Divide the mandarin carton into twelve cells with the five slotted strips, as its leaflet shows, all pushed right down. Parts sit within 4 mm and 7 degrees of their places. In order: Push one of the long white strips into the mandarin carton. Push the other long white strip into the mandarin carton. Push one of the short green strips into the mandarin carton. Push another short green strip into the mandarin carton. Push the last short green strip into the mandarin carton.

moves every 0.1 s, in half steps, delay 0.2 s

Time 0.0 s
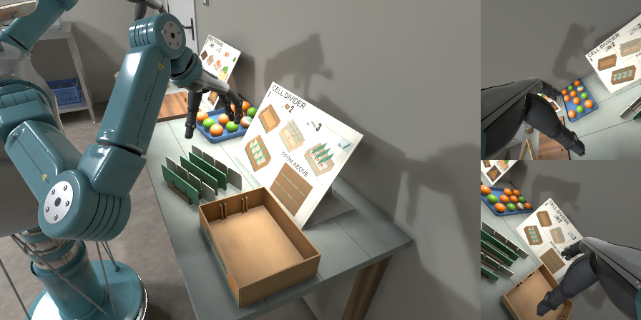C534 R485573392500600500577500563096t515488623i521606624m504606625e445572327 L434546488500600500423500437096t515512623i521394624m504394625e361519517

hold
R500496500 L500496500
R499486498e500488500 L499486498e507502501
R497472499e497476499 L497472499e512498502
R497460499e497460497 L497460497e510488498
R497452499e496448495 L497452499e508480492
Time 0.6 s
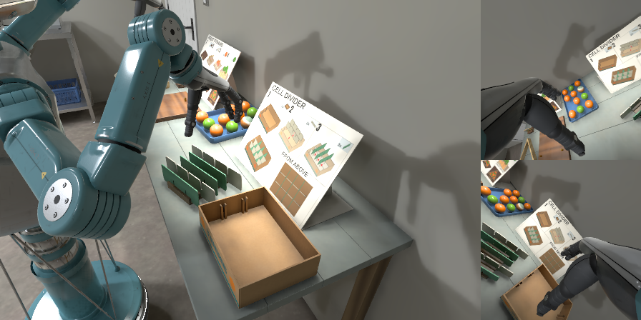C534 R485570392500600500577500563096t515488623i521606624m504606625e445569327 L434543488500600500423500437096t515512623i521394624m504394625e362519518

R500450500e495444493 L500450500e507478491
R502456499e493450494 L500456500502500499500e505476491
R500460500e493454494 L502462499e504474494
R500456500e492448492 L500458500e501470493
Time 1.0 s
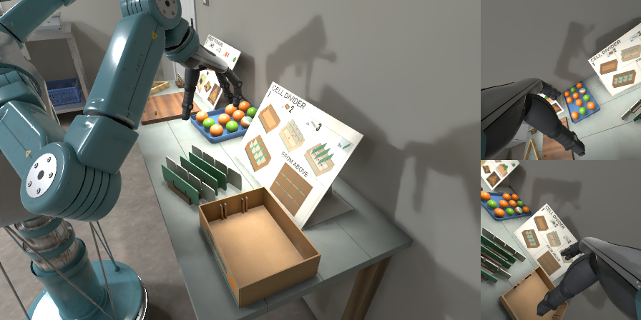C534 R484560392500600500577500563096t515488623i521606624m504606625e444557325 L434533488500600500423500437096t515512623i521394624m504394625e363514516

R500458500e492448492 L500456500e501470493
R500460500e492450492 L500458500e501470493
R501462502e493454494 L500462500e502470495
R501456502e493448494 L500458500e501468493
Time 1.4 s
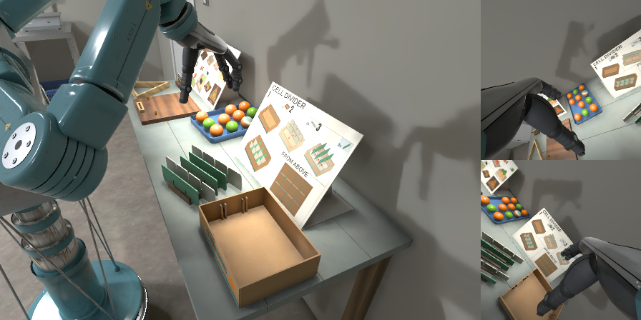C534 R484551392500600500577500563096t515488623i521606624m504606625e442546324 L434524488500600501423501437096t515512623i521394624m504394625e364508514

R500456500e492446492 L500458500e501470493
R500460500e492452492 L503462501e502472495
R500460500e492448492 L503460501e504470494
R503456501e492444492 L501458502e504470494
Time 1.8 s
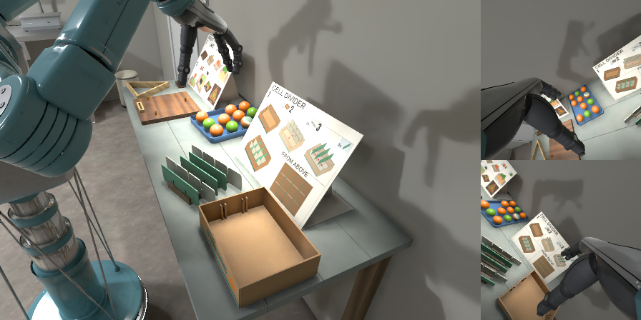C534 R484542392500600500577500563096t515488623i521606624m504606625e441535323 L434516488500600501423501437096t515512623i521394624m504394625e364501513

R501458502e493444494 L500458500498500501500e506472493
R501462502e494452496 L500462500e506474493
R501470502e497462497 L503470501e507480495
R502480499e499478498 L503482501e509494496
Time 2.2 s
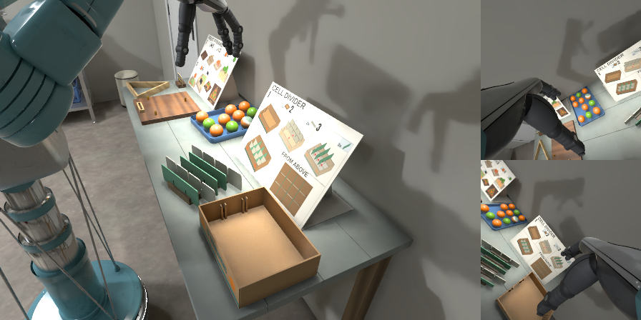C534 R485533392500600500577500563096t515488623i521606624m504606625e439523322 L434507488500600500423500437096t515512623i521394624m504394625e365495511

Re500494500 Le511504495
hold
R501500502
hold
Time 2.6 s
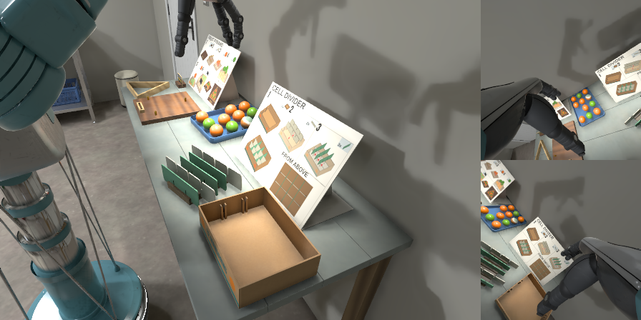C534 R485531392500600500577500563096t515488623i521606624m504606625e439521322 L435505488500600500423500437096t515512623i521394624m504394625e367495511

hold
hold
B499496503
B495485510
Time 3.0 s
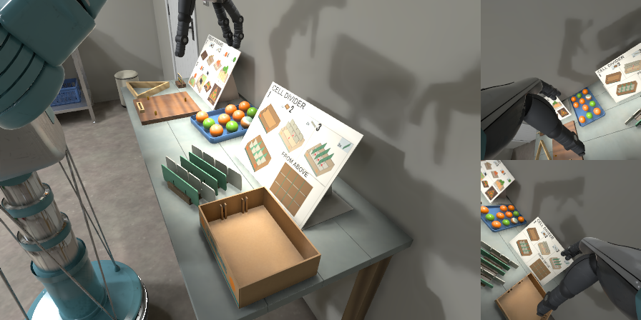C534 R485531392500600500577500563096t515488623i521606624m504606625e439520321 L434505488500600500423500437096t515512623i521394624m504394625e367495511

B491472520
B487460529
B485451535
B483445539
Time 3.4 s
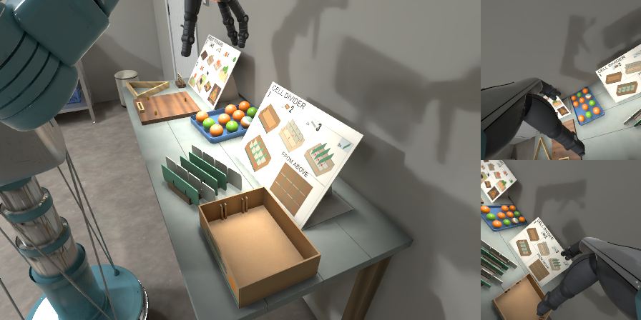C534 R490531390500600500574500567096t515488623i521606624m504606625e448520316 L434505483500600500426500433096t515512623i521394624m504394625e366495502

B483442541
B483442541
B484446538
R500500500 B486454533
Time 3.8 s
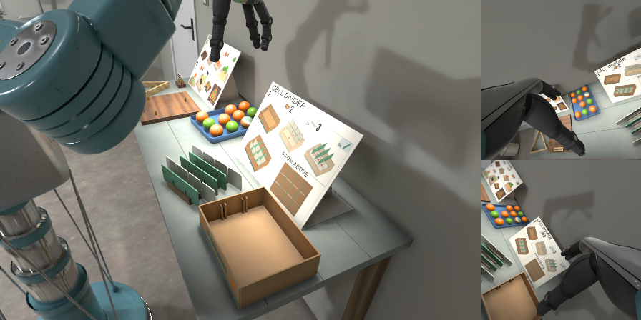C534 R503531384500600500565500576096t515488623i521606624m504606625e470520306 L436505470500600500435500424096t515512623i521394624m504394625e366495480

B489464527
B492475519
B496488509
hold
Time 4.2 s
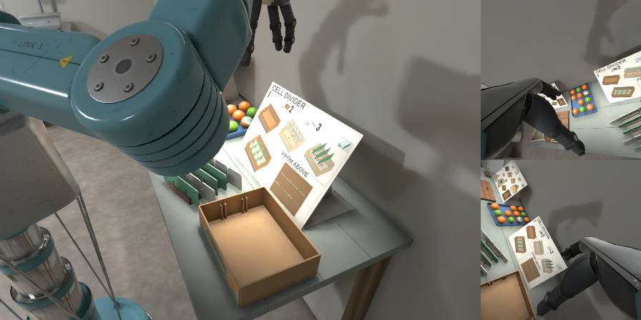C534 R512531382500600500558500581096t515488623i521606624m504606625e486521302 L439505461500600500442500419096t515512623i521394624m504394625e367495466

hold
hold
hold
hold
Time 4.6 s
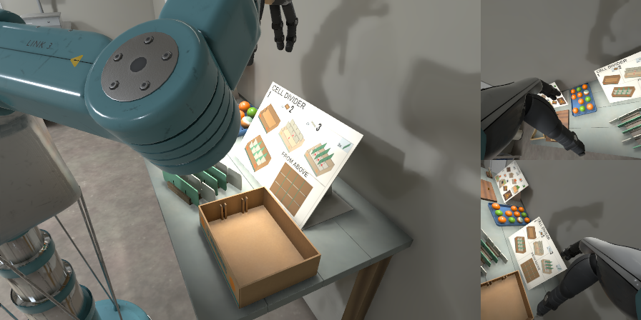C534 R512531382500600500558500581096t515488623i521606624m504606625e486521302 L438505462500600500442500419096t515512623i521394624m504394625e367495466

hold
hold
hold
hold
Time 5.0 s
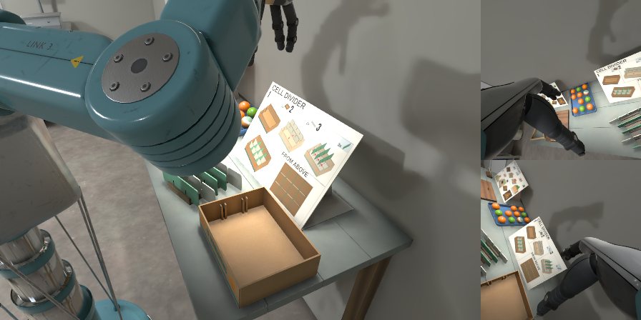C534 R512531382500600500558500581096t515488623i521606624m504606625e486521302 L438505462500600500442500419096t515512623i521394624m504394625e367495466

Re504508505
hold
R499504503t500503501i500497501m500497500e506518515
R493516514t500508501i500492501m500491500e508524518
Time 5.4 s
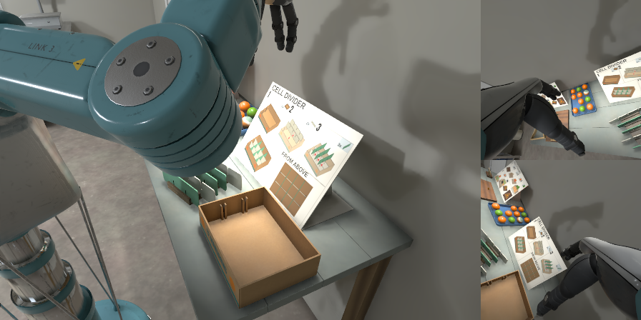C534 R512531382500600500558500581096t515488623i521606624m504606625e487522302 L438505461500600500442500419096t515512623i521394624m504394625e367495465

R484534529500502500500t500512501i500489501m500488500
R476558547t500511500i500488500m500488500
R471574560502504499500t500511500i500489500m500488500e511540530
R465582567504504498500t500512500i500489500m500488500
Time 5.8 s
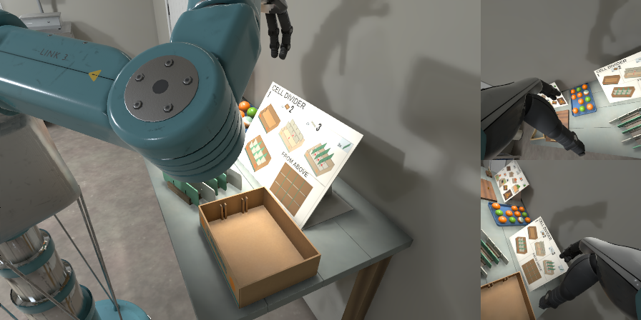C534 R509538387500600500559500581080t515499624i521594626m504595625e488526305 L438505461500600500442500419096t515512623i521394624m504394625e367495466

R464584569502504499500t500513500i500488500m500488500
R464582569502504499500t500512500i500489500m500488500
R464582569502504499500t500511500i500488500m500488500
R464584569501506497500t500510500i500488500m500488500
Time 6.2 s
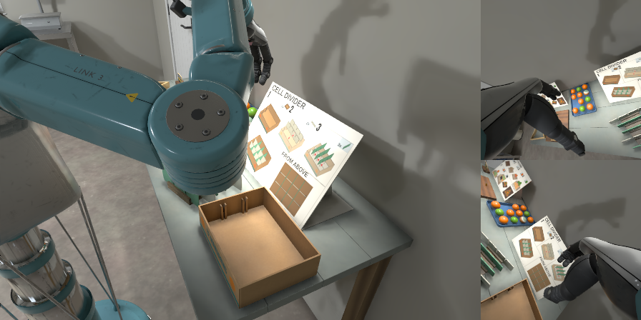C534 R502555402501600501562499579052t515513624i521580626m504580625e490539316 L438505461500600500442500419096t515512623i521394624m504394625e367495466

R464584569501506497500t500509500i500487500m500488500
R464584569504504498500t500509500i500489500m500489500
R465584567504504498500t500510500i500494500m500495500
R465584567504506498500t500501500m500499500
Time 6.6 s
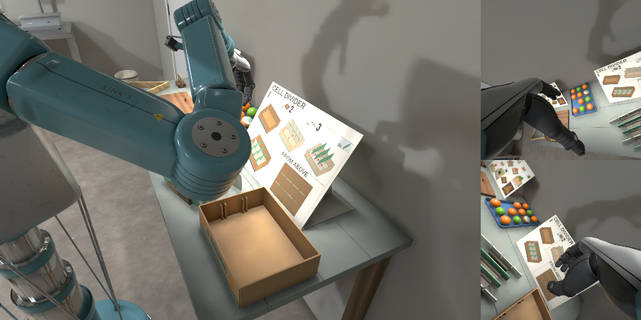C534 R495573417502600502565497576026t515524625i521565626m504565626e488553330 L438505461500600500442500419096t515512623i521394624m504394625e367495466

R463584568502506499500t500504499i500495499m500497499
R464584569501504497500t500502500i500499500m500498500
R466584569501504497500t500502500i500498500m500499500
R465584567504506498500t500505499i500497499m500499500
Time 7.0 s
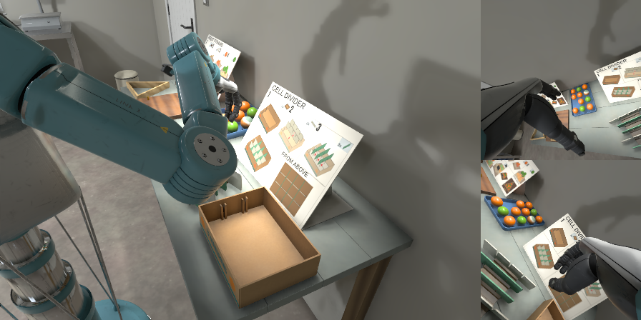C534 R487591431503600503567496574016t515530624i521560625m504562625e482565342 L438505461500600500442500419096t515512623i521394624m504394625e367495466

R465584567504506498500t500501500i500500499
R466584569t500502500i500501500
R465586567502504499500i500503501
R469588561502504499500e456524549
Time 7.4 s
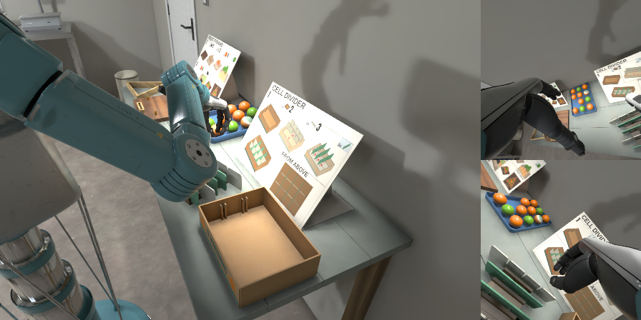C534 R480608445504600504570495571013t515532624i521560625m504561625e473574354 L438505461500600500442500419096t515512623i521394624m504394625e367495466

R475588549502504499500e459520541
R487572531e468514527
R493552514e479512511
R500526504502500499500e492506501
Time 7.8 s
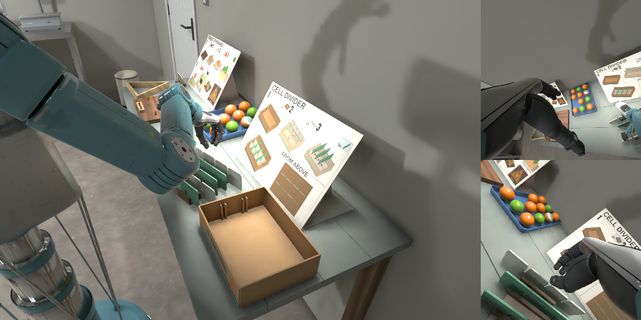C534 R475626456504600504572494570013t515533624i521561626m504561625e464578363 L438505462500600500442500419096t515512623i521394624m504394625e367495465

R500510500
hold
hold
R500502500
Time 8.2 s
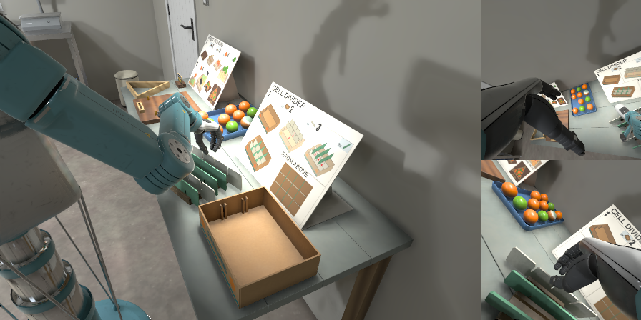C534 R475629457505600505571493570013t515533624i521561626m504561625e463579364 L438505461500600500442500419096t515512623i521394624m504394625e367495465

R502514499
R502526499
R500530500
R500528500
R500526500
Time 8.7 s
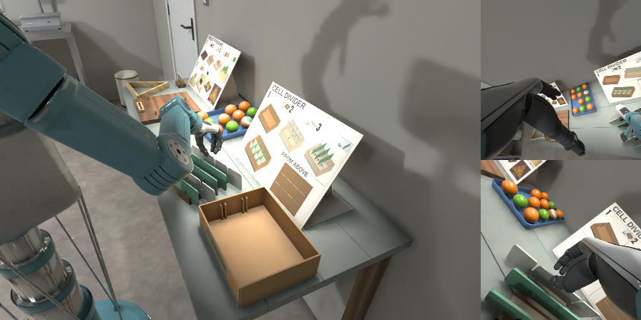C534 R475633456505600505572493570013t515533624i521561626m504561625e462580364 L438505461500600500442500419096t515512623i521394624m504394625e367495465

R500522500
R500512500
R500504500
hold
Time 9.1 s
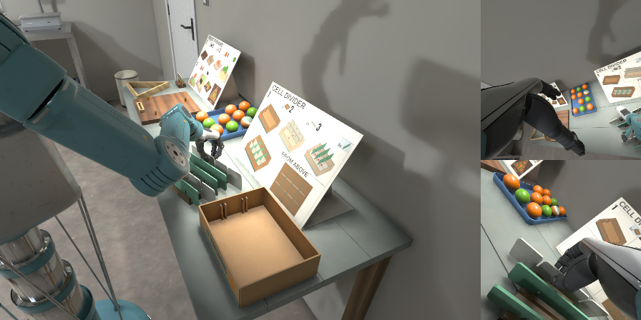C534 R475637456505600505572493570013t515533624i521561626m504561625e460580364 L438505461500600500442500419096t515512623i521394624m504394625e367495465

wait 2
Rt500504500i500494500m500495500
hold
Rt500504500i500494500m500495500
Rt500504500i500493499m500495500
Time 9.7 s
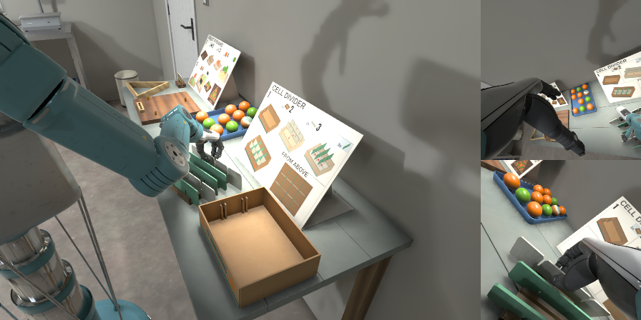C534 R475638456505600505571493570007t515535624i521557626m504557625e460580364 L438505461500600500442500419096t515512623i521394624m504394625e367495466

Rt500504500m500495500
Rt500504500m500495500
R500492500t500503499i500498499m500500499
R500480500t500507497i499496498m500500498
